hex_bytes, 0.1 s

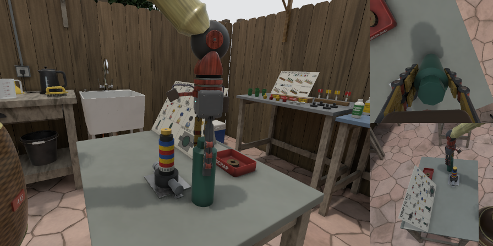R 53 225 445, 0 100 -1, 9 -1 -100, 57. Base. Camera 338, 1 27 96, 100 -2 0

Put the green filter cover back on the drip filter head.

8047FF7D87FE7FA801A2F800800800
